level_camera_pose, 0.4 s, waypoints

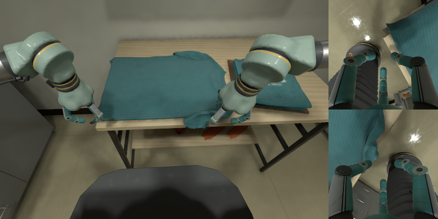R 189 408 313, -6 98 18, 13 18 -97, 60, tips 0 -38 147, 33 19 147, -33 19 147. L -249 424 326, 0 100 8, -5 -8 100, 42, tips 0 29 147, 25 -15 147, -25 -14 147. Base. Head -3 50. Camera 538, 0 77 64, 100 0 0
R547602328494598518513518403060t500500500i500500500m500500500 L438606332500600508495492600042t500500500i500500500m500500500 B500500500 E500500

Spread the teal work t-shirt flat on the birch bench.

R545610332483593531524535409060 L436613337500600508495492600041 E501500
